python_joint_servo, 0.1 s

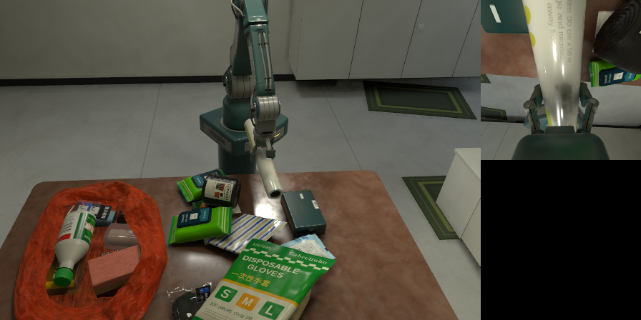R joints 26 12 126 0 48 -2, 343 -158 162, -10 5 -99, -42 -91 -1, 50. Base. Camera 1132 -859 943, -63 49 -60, 61 79 1
arm.servo_j([0.458, 0.217, 2.200, 0.005, 0.832, -0.033])
arm.gripper.move(0.050)
base.move(0.000, 0.000, 0.000)

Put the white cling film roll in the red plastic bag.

arm.servo_j([0.538, 0.193, 2.147, -0.007, 0.884, -0.122])
arm.gripper.move(0.044)
